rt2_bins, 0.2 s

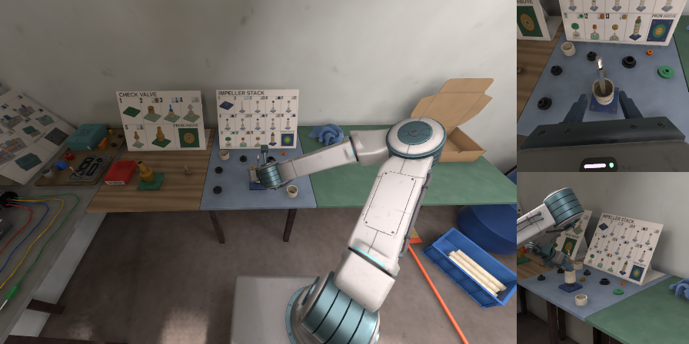R 560 151 913, 69 17 -70, 23 -97 0, 59. Camera 2 151 1525, 67 1 -74, 1 -100 0

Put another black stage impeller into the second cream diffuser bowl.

0 118 136 132 128 128 129 119
